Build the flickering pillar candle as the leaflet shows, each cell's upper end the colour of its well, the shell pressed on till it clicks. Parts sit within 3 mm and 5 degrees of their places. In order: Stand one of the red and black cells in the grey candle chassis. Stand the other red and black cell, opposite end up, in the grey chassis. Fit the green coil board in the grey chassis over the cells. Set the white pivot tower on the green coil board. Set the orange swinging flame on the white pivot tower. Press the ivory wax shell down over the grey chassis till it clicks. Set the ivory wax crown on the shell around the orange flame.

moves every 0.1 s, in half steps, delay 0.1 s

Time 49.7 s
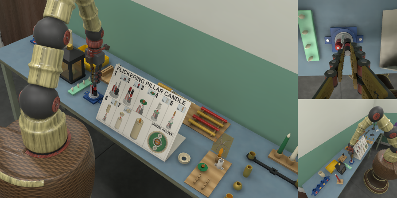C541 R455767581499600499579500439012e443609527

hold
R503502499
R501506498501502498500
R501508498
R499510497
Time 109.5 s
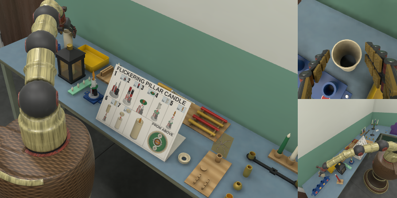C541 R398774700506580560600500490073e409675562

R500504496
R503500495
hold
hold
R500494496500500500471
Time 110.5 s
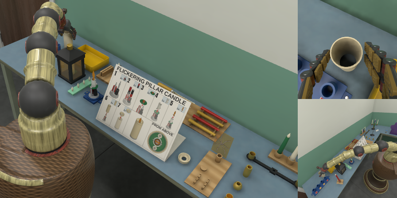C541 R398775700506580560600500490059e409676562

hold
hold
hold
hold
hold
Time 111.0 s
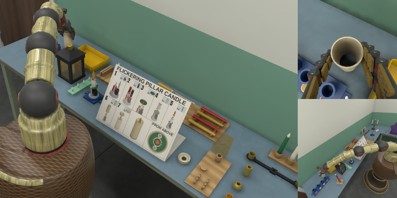C541 R398775700506580560600500490053e409676562

hold
R504470493
R511442490499502497500
R527412484499506494500
R543406473497510489500
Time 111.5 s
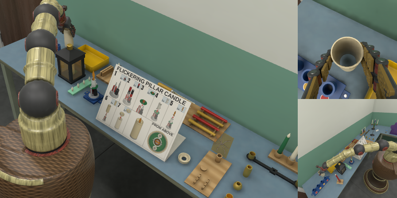C541 R402763698510580559599497488053e410668561

R559410466497514486500
R568418463496516483500
R571424455496518483500
R568430444497518486500
R563436431497516489500
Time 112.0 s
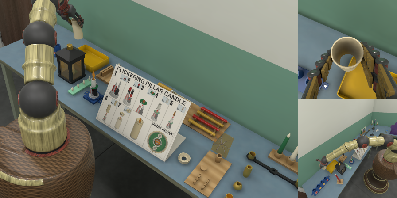C541 R419743686528579555595485474053e413647553

R556440422498514492500
R552446414496514495500
R548450409497512498500
R544454405497512501500
R540458402497512501500
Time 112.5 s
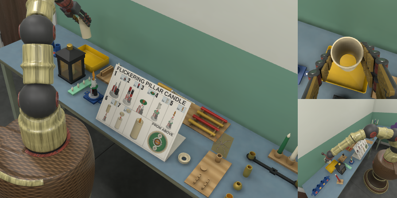C541 R431732666535579551592482465053e417626538

R537460403496510502500
R534462401496510502500
R532464400498510503500
R532468397498510503500
R533472395497510505500
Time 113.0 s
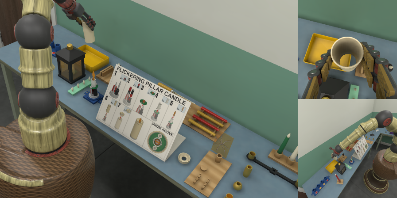C541 R439722640537580548589484458053e421609518

R532474397498510506500
R530482396500510504500
R529488393500510504500
R528494392501510506500
R527500394503510507500e510470435
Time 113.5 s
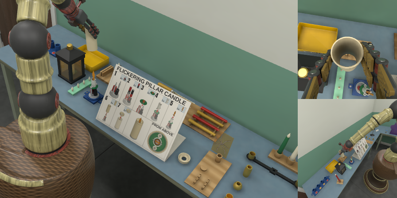C541 R448719609536581546586490450053e425598497

R525510393506510506500e510480435
R523520396507510507500e506488438
R519528406506510506500
R515524424506508506500
R510524443504506505500
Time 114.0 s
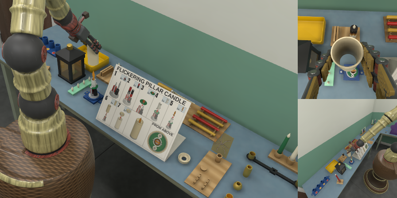C541 R452724587535580548582498443053e426595479

R507518462503504502500
R504508479502502501500
hold
hold
R501498498
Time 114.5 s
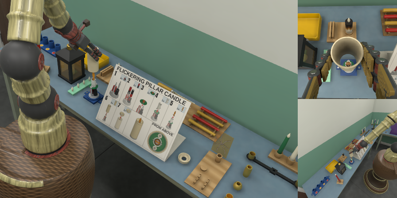C541 R453727582535580549581500442053e427597475

hold
R500500496501500498500
R499504494
R499510494503500499500
R499514497
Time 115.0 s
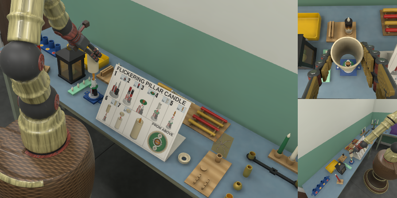C541 R453729582536579549581500442053e426598475

R500526496
R501538498
R502556497
R501564498
R500568496
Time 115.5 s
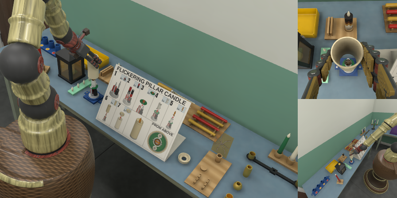C541 R453741582536579549581500442053e426607480

R500568496
R500568496
R499566497
R499558497
R500550496
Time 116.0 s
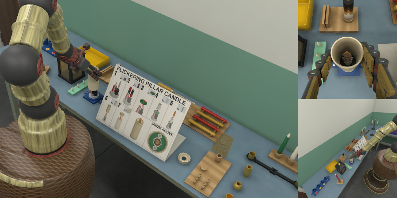C541 R453761582536579549581500442053e427621485

R502540497
R502530497e501524524
R499520497e500512526
R501512498e501508522
R500510496e501506517
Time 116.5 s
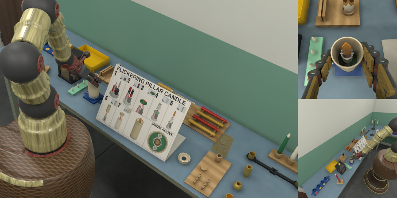C541 R453769582536579550581500442053e427626490

R500506496
R500506496
R502508497
R502510497
R500512496
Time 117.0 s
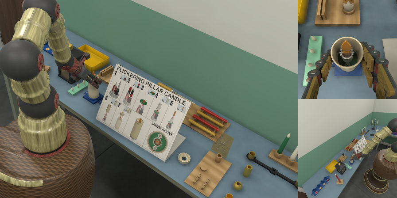C541 R453770582536579550581500442053e427627491

R500514496
R500516496
hold
R502516494
hold
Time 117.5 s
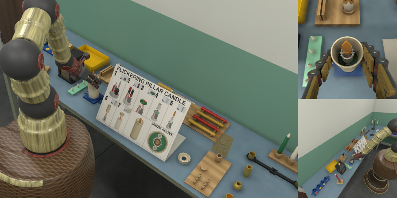C541 R453770582537578550581500442053e427628491

hold
R500506496
R502500497499500502517
R502498497
hold
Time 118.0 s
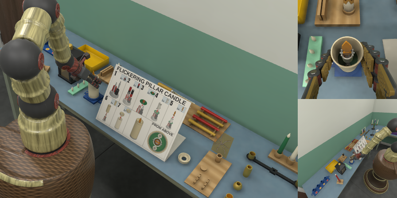C541 R453770583536579550581499442054e427627491

hold
hold
hold
R500494496
R492476486
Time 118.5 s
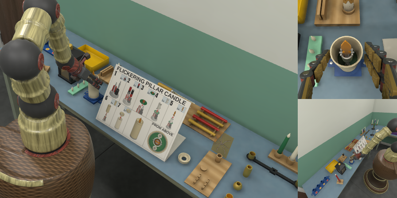C541 R453770582536579550581500442070e427627491

R484456473
R477440465
R476430463500498500500
R480418483502494504500
R492410505506490506500
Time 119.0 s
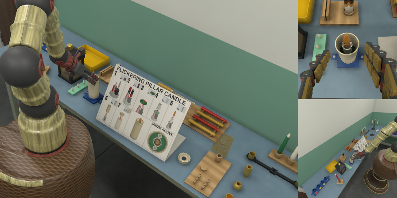C541 R447754575534578552583501444070e425614479

R513410532509484508500
R531414552510480506500
R551420558508478503500
R564428552506478502500
R579438540503480499500
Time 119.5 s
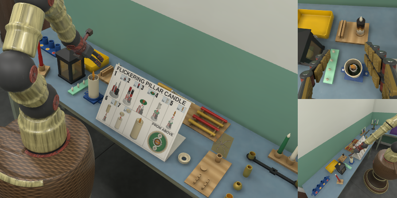C541 R458731589519576563592509461070e429606472

R591446524499482494500
R601456509497488493500
R606464496494494494500
R607470484494498494500e530484516
R606474477494500494500
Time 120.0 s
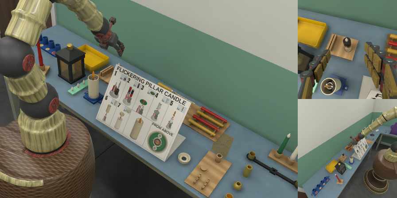C541 R483722591517577561595504469070e437600477

R604480466494502494500
R604480462494504494500
R604486459493506496500
R603486456495508497500
R601490452497508498500
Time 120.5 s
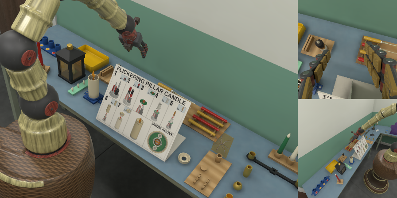C541 R511718581521580556594499467070e445597478

R597490448497508498500
R595490444498510499500
R594490441498510499500
R592492440498510499500
R590494439500510500500
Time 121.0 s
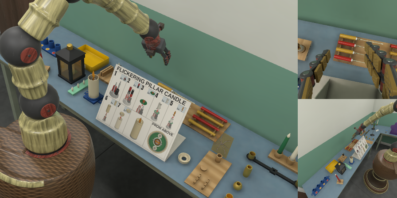C541 R536716566525581553591499460070e454598476

R590494436503512499500
R586494431504512498500
R584492430504512498500
R582492429504512498500
R579498427504512498500
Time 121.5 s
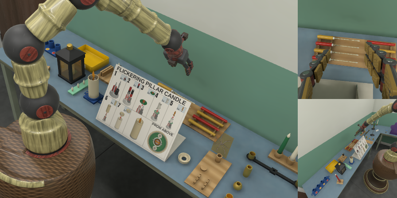C541 R560715549530579553587500451070e463601472

R577500423504512498500
R572504420502512497500
R567508417502510497500
R562516413500508496500
R558524411
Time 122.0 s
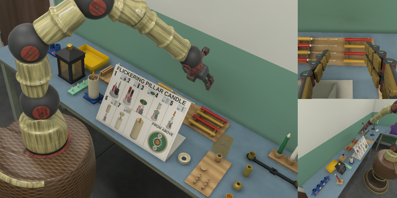C541 R580718527536577553582500443070e472605467

R549534410
R544540412497500498500
R532552411495498497500
R520562416492494497500
R509572423491490499500
